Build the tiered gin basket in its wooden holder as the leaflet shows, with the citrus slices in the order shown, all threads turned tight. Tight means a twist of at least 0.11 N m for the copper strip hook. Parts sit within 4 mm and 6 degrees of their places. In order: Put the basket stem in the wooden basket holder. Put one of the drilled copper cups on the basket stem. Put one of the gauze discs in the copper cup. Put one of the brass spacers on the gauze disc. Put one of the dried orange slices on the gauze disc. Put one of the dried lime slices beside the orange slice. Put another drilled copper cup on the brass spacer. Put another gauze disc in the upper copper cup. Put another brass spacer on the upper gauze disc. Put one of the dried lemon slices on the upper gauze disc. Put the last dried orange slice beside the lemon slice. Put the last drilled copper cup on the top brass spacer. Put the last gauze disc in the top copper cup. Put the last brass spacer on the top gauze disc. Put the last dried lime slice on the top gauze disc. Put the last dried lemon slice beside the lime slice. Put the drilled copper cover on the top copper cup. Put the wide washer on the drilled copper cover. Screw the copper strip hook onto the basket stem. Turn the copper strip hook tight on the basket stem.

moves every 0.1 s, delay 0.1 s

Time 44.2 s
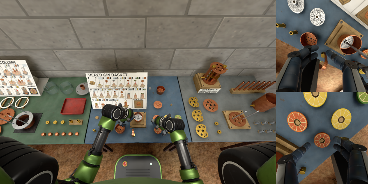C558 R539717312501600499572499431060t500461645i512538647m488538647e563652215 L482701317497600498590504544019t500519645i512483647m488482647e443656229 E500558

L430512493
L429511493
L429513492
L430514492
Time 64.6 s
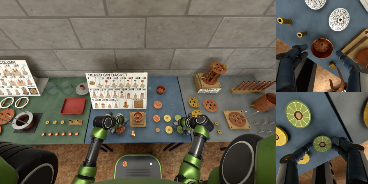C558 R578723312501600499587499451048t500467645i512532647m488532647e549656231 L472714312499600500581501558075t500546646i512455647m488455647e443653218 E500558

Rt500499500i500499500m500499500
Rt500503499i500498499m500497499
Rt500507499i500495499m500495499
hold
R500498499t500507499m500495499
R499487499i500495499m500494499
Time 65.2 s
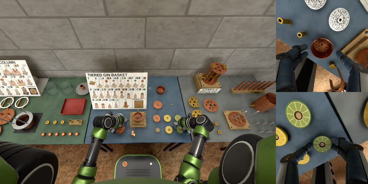C558 R578723312501600499587499451045t500468645i512530647m488531647e549656231 L472714312499600500581501558075t500546646i512455647m488455647e443653218 E500558

R497475500
R484464503
R470457505500499500500
R457454507500498500500
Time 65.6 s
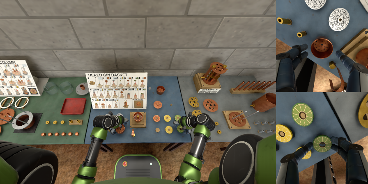C558 R577717312501600499587498451045t500468645i512530647m488531647e549656229 L472714312499600500581501558075t500546646i512455647m488455647e443653218 E500558

R450454508
R446454509500498500500
R445454510
R444454511501498501500
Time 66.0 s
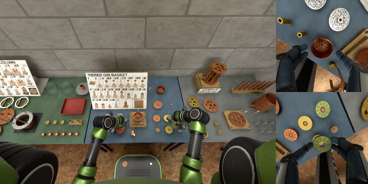C558 R562702315502600499588497453045t500468645i512530646m488531647e552655225 L472714312499600500581501558075t500546646i512455647m488455647e443653218 E500558

R445454511501498501500
R444454511
R444455510500498501500
R443456510500498501500
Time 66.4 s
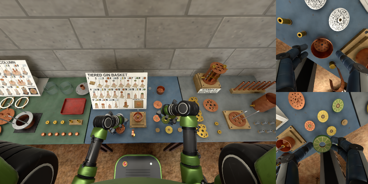C558 R544687319503600499589497455045t500468645i512530646m488531647e558656228 L472714312499600500581501558075t500546646i512455647m488455647e443653218 E500558

R441460510500497501500
R439472511
R439485511500498501500
R447498509
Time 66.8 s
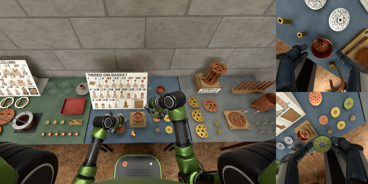C558 R525675322503600500590497457045t500468645i512530646m488531647e560657241 L472714312499600500581501558075t500546646i512455647m488455647e443653218 E500558

R459505507
R475506503501499501500
hold
hold
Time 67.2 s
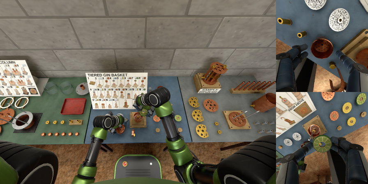C558 R511675325503600499591497458045t500468645i512530646m488531647e558657248 L472714312499600499581501558075t500546646i512455647m488455647e443653217 E500558

R500500499500500501500
R500500499
hold
R497500502 L500502500t500498500i500501500m500501500
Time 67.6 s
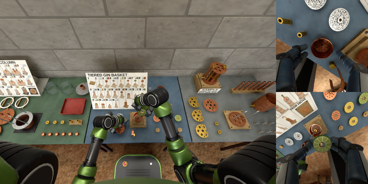C558 R509675325502600500591498458045t500468645i512530646m488531647e557658248 L472714312499600500581501558075t500546646i512455647m488455647e443653218 E500558

R493501506499500501500 L500506500t500495500i500504500m500504500
R489502510498500501500 L500510500t500499500i500501500m500501500
R485503513497500502500 L500513500t500495500i500504500m500504500
R486503513497500502500 L500513500t500501500i500501500m500501500
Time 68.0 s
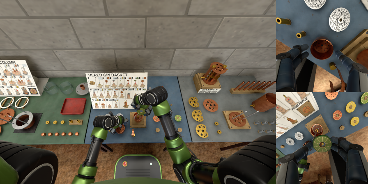C558 R508676327501600499591499458045t500468645i512530646m488531647e556657250 L472715313499600499581501558070t500544646i512457647m488457647e443653218 E500558

R489502510 L500512500t500501500
R493507506499500501500 L500508499i500499500
R496517502 L500504499
R499528499
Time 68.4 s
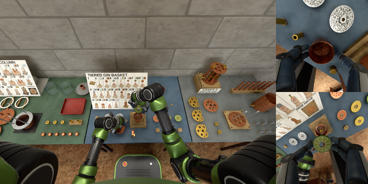C558 R504677331499600496591499458045t500468645i512530646m488531647e554657255 L472719313499600499581501558069t500544646i512458647m488458647e443653218 E500558

R500537499
R501541499
R501543499
R501541499
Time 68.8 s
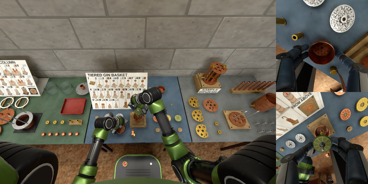C558 R503688331499600495591499459045t500468645i512530646m488531647e555657252 L472720313499600500581501558069t500544646i512458647m488458647e443653218 E500558

R501537498
R500528499
hold
R500507499
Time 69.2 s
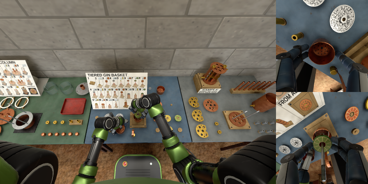C558 R503700331499600495591499459045t500468645i512530646m488531647e557657249 L472720313499600499581501558069t500544646i512458647m488458647e443653218 E500558

hold
hold
hold
Rt500505499i500496500m500496499 Lt500496500i500504500m500504500
Rt500502500i500499500m500499500 Lt500495500i500505500m500505500
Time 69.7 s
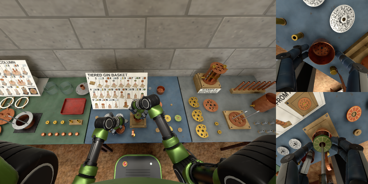C558 R503702331499600496591499458045t500468645i512530646m488531647e557657249 L472720313499600500581501558069t500544646i512458647m488458647e443653218 E500558

Rt500499500i500501500m500501500 Lt500495500i500505500
Rt500498500i500502500m500502500 Lt500495500i500505500m500500499
Rt500497500i500503500m500503500 Lt500499500i500501500m500501500
Rt500496500i500504500m500504500 Lt500494499i500504499m500506499
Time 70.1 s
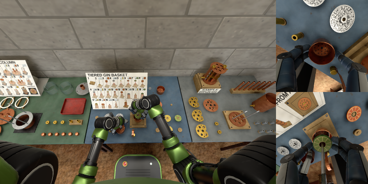C558 R503702331499600496591499458048t500467646i512532647m488532647e557657249 L472720313499600499581501558062t500540646i512462647m488461647e443653218 E500558

Rt500496500i500505500m500505500 Lt500488498i500509499m500511499
Rt500497500 Lt500484497i500512498m500513498
Rt500498500m500502500
Lt500484497i500513498m500514498
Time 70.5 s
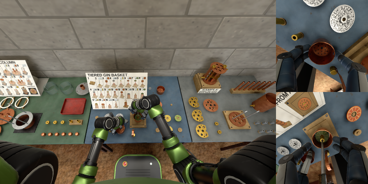C558 R503702331499600496591499458057t500462646i512537647m488537647e557657249 L472720313499600499581501558059t500538645i512463646m488462647e443653218 E500558

R501498497
R501492492500498500500
R502486483500497500500
R511490470500493500500
R523499459501489500500 L501498499
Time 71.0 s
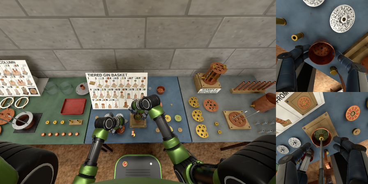C558 R503700329499600496592499460058t500462646i512537647m488537647e558657248 L472720313499600499581501558059t500538645i512463646m488462647e443653218 E500558

R541511461501487499500 L501489499
R555517471501486499500 L503477499
R564521481501486500500 L507461499500501500500
R567523487501486500500 L511449500500503500500
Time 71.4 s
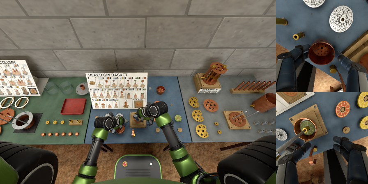C558 R514702318500600497596499472058t500462646i512537647m488537647e563657235 L472717313499600500581501558059t500538645i512463646m488462647e443653218 E500558

R568524489501487499500 L516442501500505500500
R568524490501487499500 L520440503500506500500
R568524490501487499500 L526441505500506500500
R565523491501487499500 L531444508500506500500
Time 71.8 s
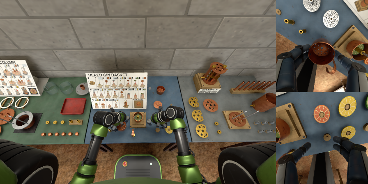C558 R536709314500600498599499487058t500462646i512537647m488537647e560656227 L476700313499600500584501555059t500538645i512463646m488462647e442654221 E500558

R554519492501489499500 L536447511500505500500
R542515493501492499500 L539451513499505500500
R526509496 L540454514499505500500
L538458513499505500500
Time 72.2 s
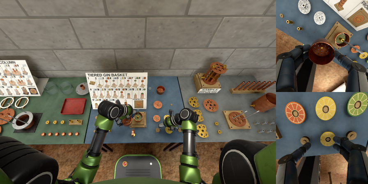C558 R555716312500600500600500500058t500462646i512537647m488537647e554656227 L487682317498600500587501549059t500538645i512463646m488462647e443656233 E500558

L532465511500504499500
L524473508500503499500
L514483504
L507491501500501500500
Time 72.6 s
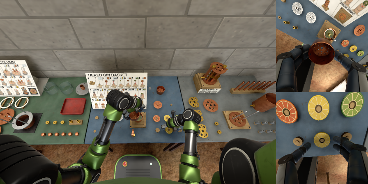C558 R558717311501600500600499501058t500462646i512537647m488537647e553656228 L498671321499600500589501545059t500538645i512463646m488462647e448658246 E500558

hold
L500498499
hold
hold
Rt500499500i500501500m500501500 L502500506
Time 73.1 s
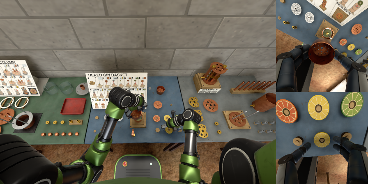C558 R558717311501600500600499501058t500462646i512537647m488537647e554656228 L500669321499600500590502544059t500538645i512463646m488462647e450657249 E500558

L504501513
L507502521
L508502524
L507502520
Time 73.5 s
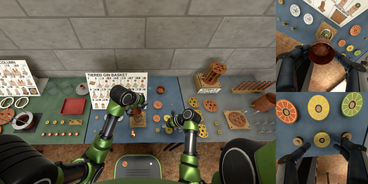C558 R558717311501600500600499501059t500461645i512538647m488538647e554656228 L501669325499600500590502544059t500538645i512463646m488462647e451657252 E500558

L505501514
L502503507500500500500
L501505502
L500508500
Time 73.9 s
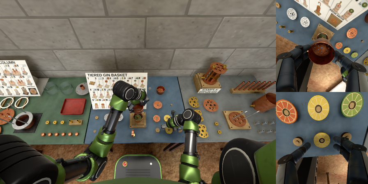C558 R558717311501600500600499501059t500461645i512538647m488538647e553656227 L503670330498600499590502544059t500538645i512463646m488462647e453657256 E500558

L500510499
L499515499
L499518499
L499515499
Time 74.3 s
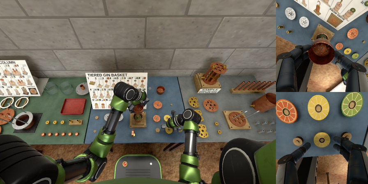C558 R558717311501600500600499501059t500461645i512538647m488538647e553656228 L503674331498600499590502544059t500538645i512463646m488462647e453657255 E500558

hold
hold
hold
hold
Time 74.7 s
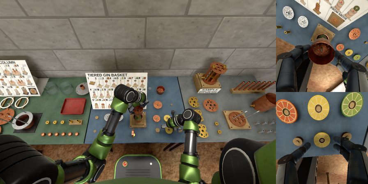C558 R558717311501600500600499501059t500461645i512538647m488538647e554656228 L503678331498600499590502544059t500538645i512463646m488462647e452657254 E500558

L500510499
L500521499
L500532498
L500537499
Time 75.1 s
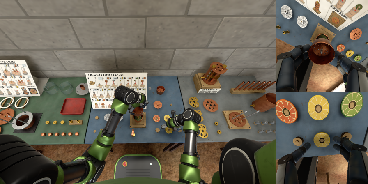C558 R558717311501600500600499501059t500461645i512538647m488538647e553656228 L503682331498600499590502544059t500538645i512463646m488462647e451657253 E500558

L500539499
L499539499
L499533499
L499525498500500500500
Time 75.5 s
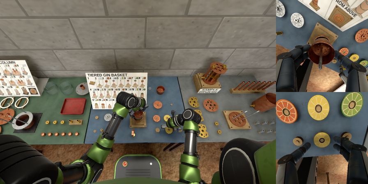C558 R558717311501600500600499501059t500461645i512538647m488538647e554656228 L503694331498600499590502544059t500538645i512463646m488462647e450657249 E500558

L499514498
L500506499
hold
hold
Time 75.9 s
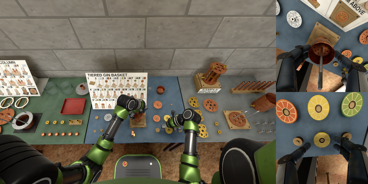C558 R558717311501600500600499501059t500461645i512538647m488538647e554656228 L503700331498600499590502544059t500538645i512463646m488462647e449657248 E500558

hold
Lt500488499i500510499m500511499
Lt500496500i500503500m500504500
Lt500501500i500499500m500499500
L499496499t500502500i500498500m500498500
L499488499t500503500i500497500m500497500
L498478501t500504500i500496500m500496500
L491474511t500505500i500495500m500495500
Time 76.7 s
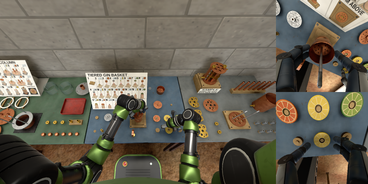C558 R558717311501600500600499501059t500461645i512538647m488538647e554656228 L503699331498600499590502544064t500541645i512460647m488460647e449657248 E500558

L481476521m500497500
L466491522
L453506515500501500500
L444520506
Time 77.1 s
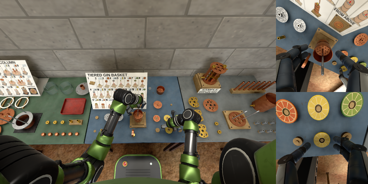C558 R558717311501600500600499501059t500461645i512538647m488538647e553656228 L498691336499600499590502544073t500545645i512456647m488456647e450657252 E500558

L441526499
L440529496
L440530494
L441531495
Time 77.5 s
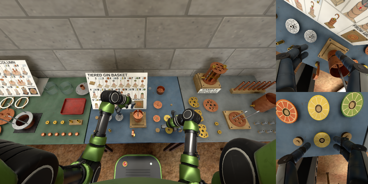C558 R558717311501600500600499501059t500461645i512538647m488538647e554656228 L480699338499600499590501543073t500546645i512456646m488456647e448658247 E500558

L442531495
L443530495
L447527495
L456522495
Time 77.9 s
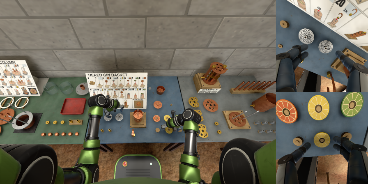C558 R558717311501600500600499501059t500461645i512538647m488538647e554656228 L461709336499600499590501543073t500546645i512456646m488456647e448657243 E500558

L467517496
L480510497
hold
hold
